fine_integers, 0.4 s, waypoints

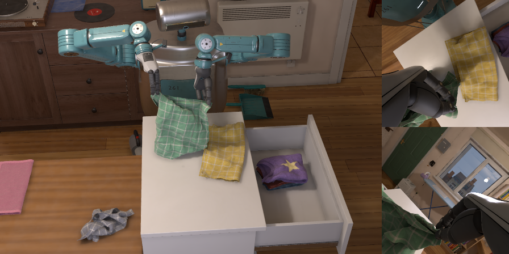R 472 -107 492, 36 7 -93, 91 17 37, 0, tips 15 38 125, 22 51 126, 5 50 126. L 472 80 421, 86 13 -49, 42 37 83, 0, tips 15 -38 125, 22 -50 125, 4 -48 126. Base. Camera 1986 -29 1600, -76 2 -65, 5 100 -2
47248,-10721,49188,18310,22085,4205,0,1460,3826,12541,2176,5120,12595,460,4978,12557,47213,7960,42087,11668,18659,8365,0,1456,-3832,12514,2168,-5039,12535,433,-4790,12568,0,0,0

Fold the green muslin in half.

46621,-11293,49188,17766,21923,4980,0,1538,4764,12275,2084,4507,12411,471,4720,12430,48821,8086,43687,13594,16738,8533,0,1519,-4781,12211,2078,-4428,12297,455,-4488,12410,-71,-11,-1
